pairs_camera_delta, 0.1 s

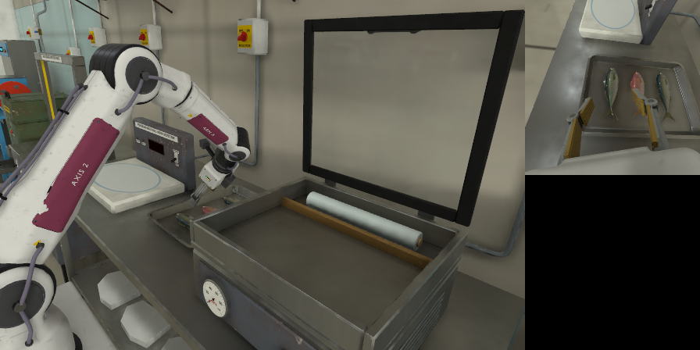R -190 61 1074, -44 51 74, 55 -50 67, 84. Camera 613, 2 -93 -36

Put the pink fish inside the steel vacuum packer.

position x=+23 y=-1 z=+68 rotation rx=-0.9 ry=+5.8 rz=+7.2
